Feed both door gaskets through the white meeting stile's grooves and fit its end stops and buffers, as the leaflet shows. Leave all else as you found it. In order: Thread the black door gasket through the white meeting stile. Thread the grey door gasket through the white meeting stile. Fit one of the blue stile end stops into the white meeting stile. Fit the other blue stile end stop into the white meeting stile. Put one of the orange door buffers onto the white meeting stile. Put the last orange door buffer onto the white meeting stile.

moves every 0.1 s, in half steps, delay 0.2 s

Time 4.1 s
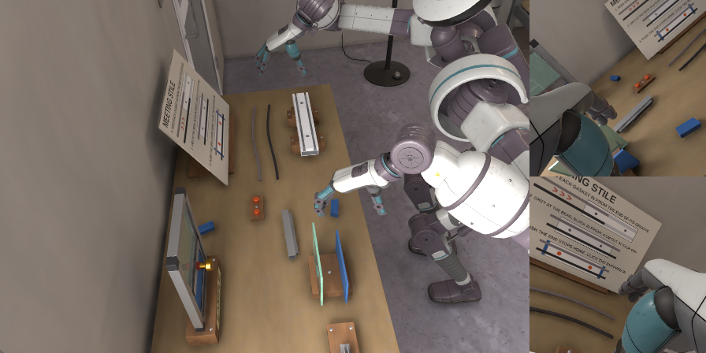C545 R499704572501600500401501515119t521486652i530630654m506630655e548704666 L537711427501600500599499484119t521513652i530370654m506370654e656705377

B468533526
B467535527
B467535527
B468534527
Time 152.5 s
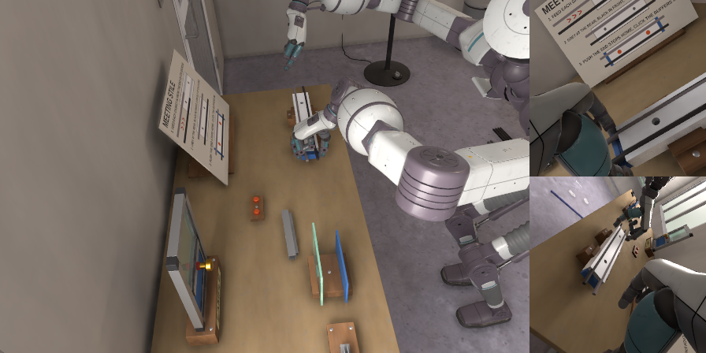C545 R503718615456590498502499400047t522512653i522604655m509555593e625701666 L516738509501600501600499505031t523478653i522408655m509444578e567659399

Lt502470493
hold
L500500504
L500500511
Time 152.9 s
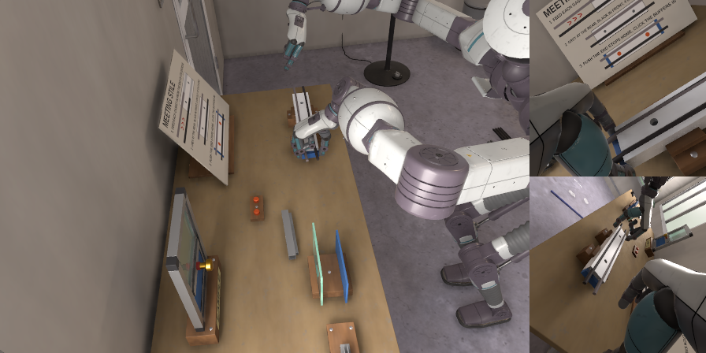C545 R503718615456590498502499400047t522512653i522604655m509555593e625701666 L516738509500600501600500504031t525478653i522408655m509444578e567659399

L499498513
L499498513
L500500511
hold
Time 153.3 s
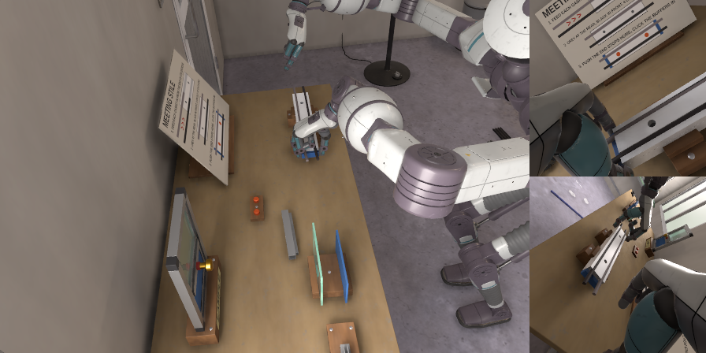C545 R503718615457590498502499400047t522512653i522604655m509555593e625701666 L516738510500600501600500505031t521478653i522408655m509444578e567659401

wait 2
Lt507474496i503525495
Lt505488500i501511500m500500502
Lt505503502i500490502m500501507
Lt501522501i499470499m499499509
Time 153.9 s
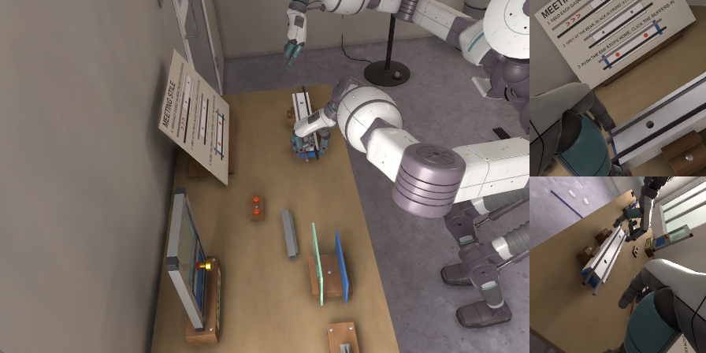C545 R503718615456590498502499400047t522512653i522604655m509555593e625701666 L516738511500600501600500505031t519478653i522408655m509444578e566659401

Lt500532499i500466497m499501511
Lt500528497i501476496m500501508
Lt501516497i501490498
Lt500507498
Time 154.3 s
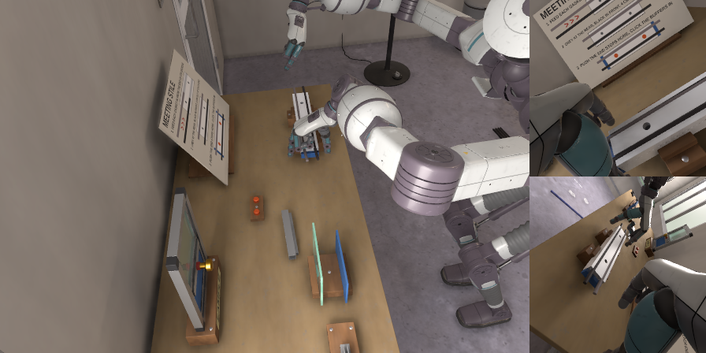C545 R503718616456590498502498400047t522512653i522604655m509555593e625701666 L516738512500600501600500504072t521503654i521375654m508445590e566659402

hold
hold
Lt500501500
hold
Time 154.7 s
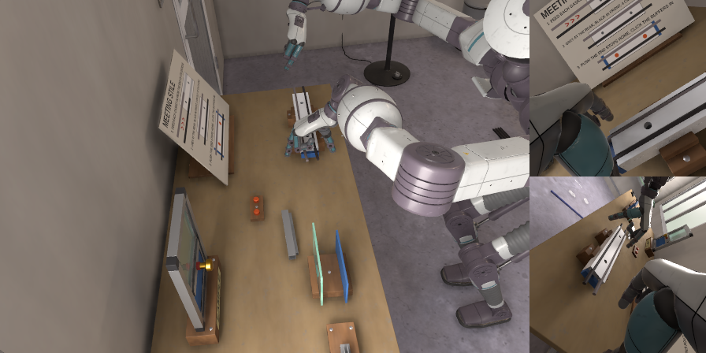C545 R503718615456590498502499400047t522512653i522604655m509555593e625701666 L516738512500600501600500505085t521513652i522371653m509446593e566659402

hold
hold
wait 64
L501480498t500497501i500508502
L498458493t500494501i500512502e511476494
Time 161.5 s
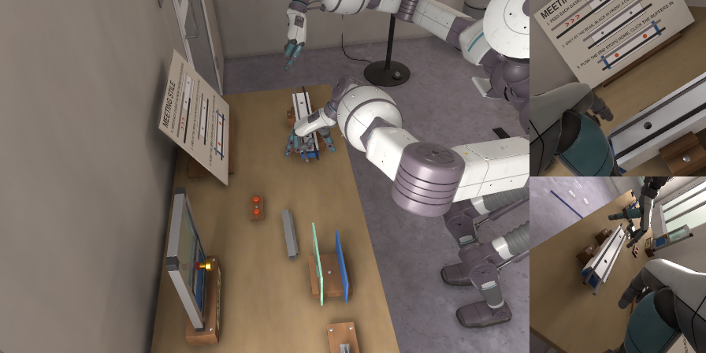C545 R503718615456590498502499400047t522512653i522604655m509555593e625701666 L516738512500600501600500505085t521514652i522370653m509446593e566659402

L488440480t500491501i500513501e519466484
L474440462500498500500t500490500i500511500
L449458438500496500500t500490500i500510500
L427484416498494499500t500490500i500510500
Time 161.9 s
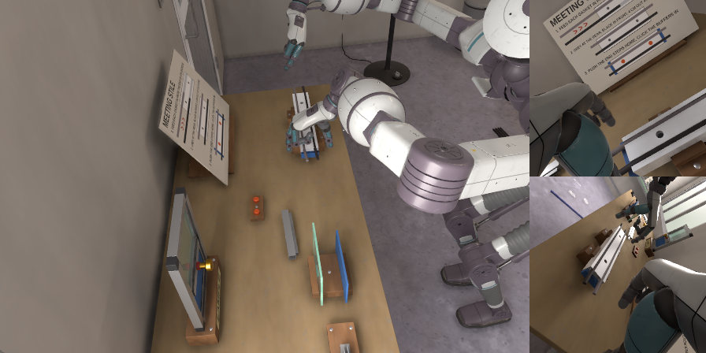C545 R503718615456590498502498400047t522512653i522604655m509555593e625701666 L514729509500600501600500505070t522506653i522384654m509446593e568655400

L416500406499492497500t500489500i500510494e521516452
L415504403500492500500t500490499i501510488e521514457
L416504406499492502500t500490494i502509484e520514460
L418510406499492502500t501489487i502509487e516520465
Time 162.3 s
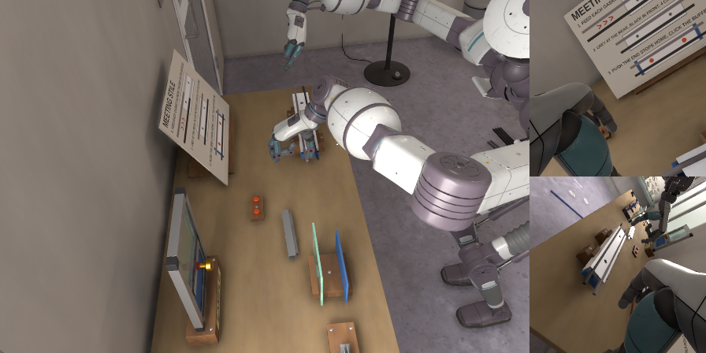C545 R503718615456590498502499400047t522512653i522604655m509555593e625701666 L499726491501600500600499510050t522493653i522399651m509446593e573656390

L421522410t502489482i502509493e511524470
L426536414500496500500i502509497
L439546429t501493493i501503500
L454552446499498502500t500492498i500503500
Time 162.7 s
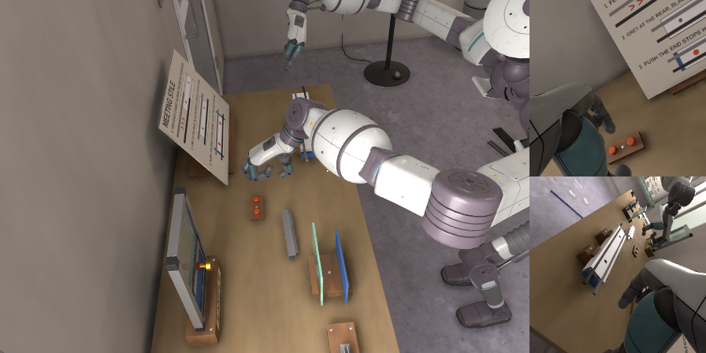C545 R503718615456590498502499400047t522512653i522604655m509555593e625701666 L482729472501600500599499514029t524478637i525411635m509446593e576660383

L469544464t500500502
L480532475t501497500i501507497m500500498
L490516488t500503499i500501500m500500501e501506496
Lt500498499m500500501e500500500
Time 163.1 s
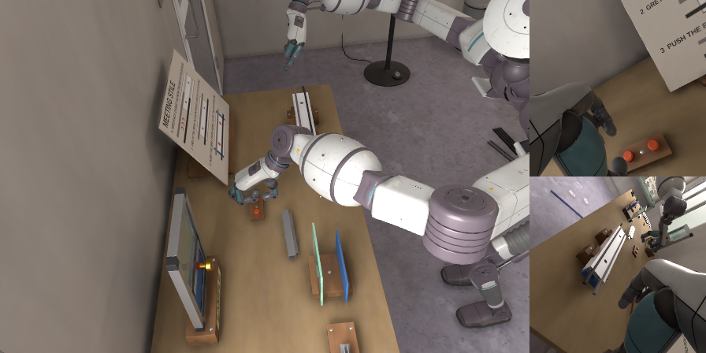C545 R503718615456590498502499400047t522512653i522604655m509555593e625701666 L473739461501600500599499515021t524473635i525416635m509446593e576667380

Lt500497499
Lt501493498i501505498m500500498
L500504500t500499500i500499500m499500500
L502518501t500499500
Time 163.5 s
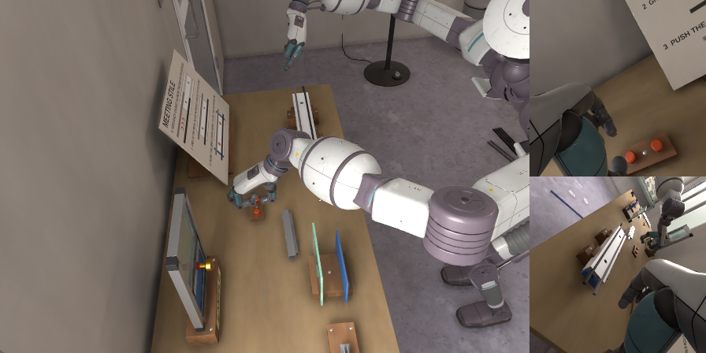C545 R503718615456590498502499400047t522512653i522604655m509555593e625701666 L472740460501600500599499515018t524470633i526417635m509446593e577668379

L504532500m500500501
L504536500499500502500e498510499
L502530501
L501526503
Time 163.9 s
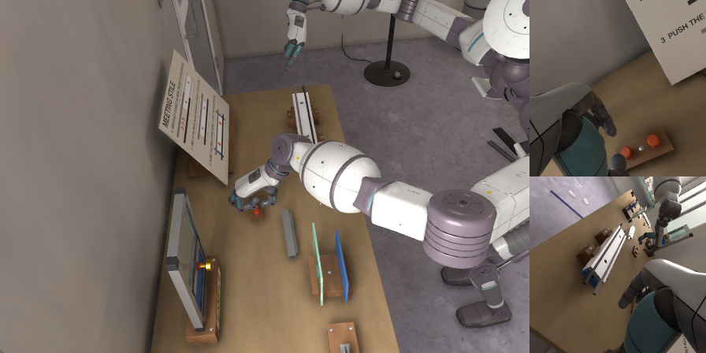C545 R503718615456590498502499400047t522512653i522604655m509555593e625701666 L473744460501600500599499515016t524468633i526416635m508446593e576670379

L500524500
hold
L500504500
hold
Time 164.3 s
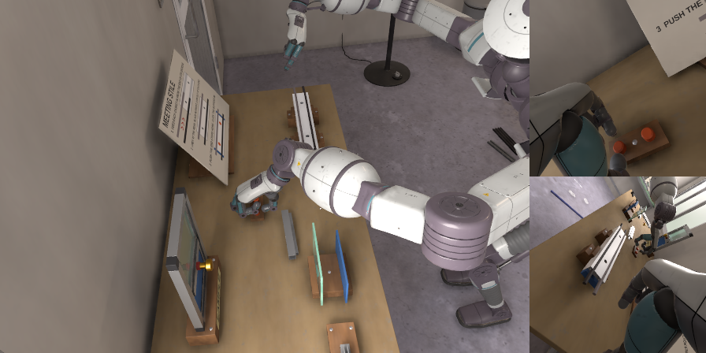C545 R503718615456590498502499400047t522512653i522604655m509555593e625701666 L473750460500600500599500515016t524468633i526416635m508446593e576672379

L500500500
Lt500499500i500502500
Lt500495500i501505500
hold
Li501505500
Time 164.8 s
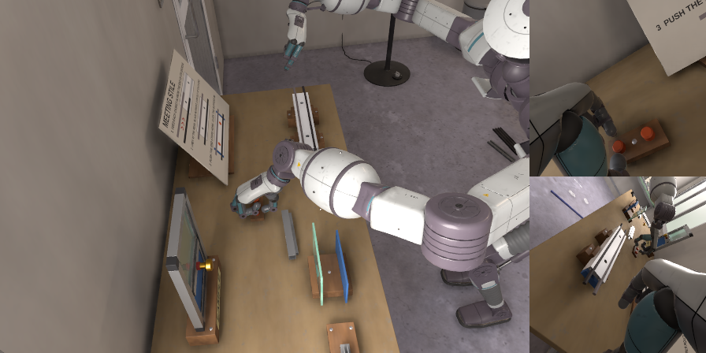C545 R503718615456590498502499400047t522512653i522604655m509555593e625701666 L473750460500600500599500515015t525467633i526417635m508446593e576673379

Li500505500
Li500505500
Lt499498500i500505500
Lt500497500i501505500
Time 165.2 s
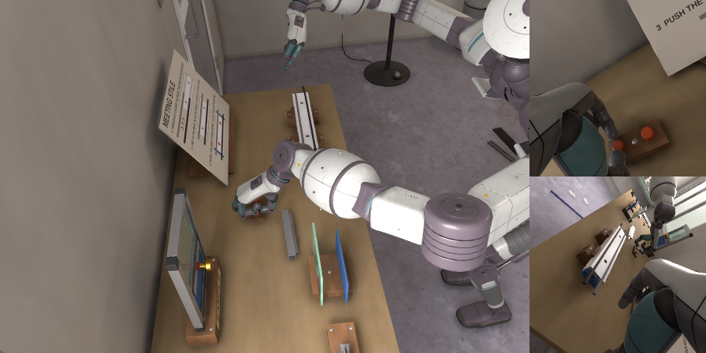C545 R503718615456590498502499400047t522512653i522604655m509555593e625701666 L473750460500600500599500515007t525463633i526423635m509446593e576673379

Lt500496500i501505500
Lt500496500i500502500
Lt500499499
Lt500498499i500503498m500500498
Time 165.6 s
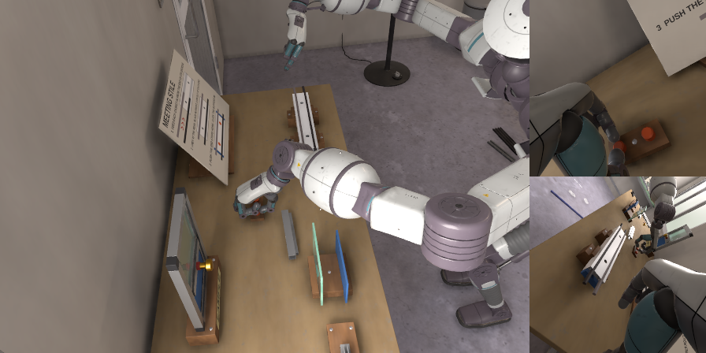C545 R503718615456590498502499400047t522512653i522604655m509555593e625701666 L473750460500600500599500515003t524460633i527428636m509446593e576673379

Li501504498m500500497
Lt501497499i501505498m500500496
Lm500500497
Lt501496498m500500497
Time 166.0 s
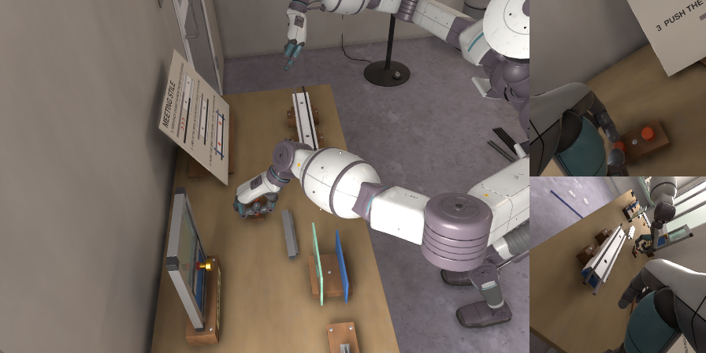C545 R503718615456590498502499400047t522512653i522604655m509555593e625701666 L473750460500600500599500515002t524460633i527429635m509446590e576673379

Lt501495498i501505498m500500497
L502500501i501506498m500500497
L502494501t500494498i501506497
L500486500
L500480500t500493497i501507496m500499498
